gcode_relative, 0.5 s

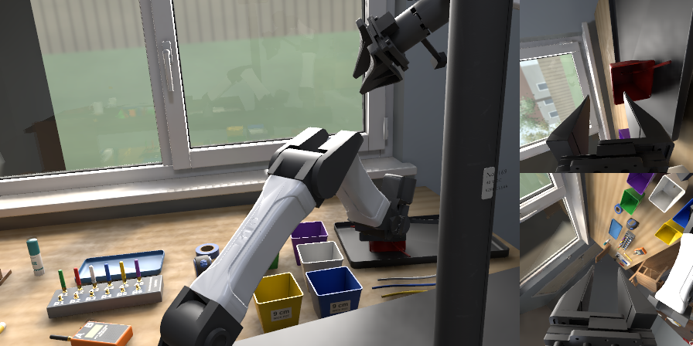R 362 -113 450, 54 64 -55, -77 10 -63, 40. L 446 -246 120, 90 -33 -30, -27 13 -95, 56. Camera -397 323 547, 92 -27 -29, -30 -95 -7

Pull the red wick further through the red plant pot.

T2 G91 G1 X-15.8 Y5.9 Z46.4 A-1.5 B-1.1 C0.6 S56.1
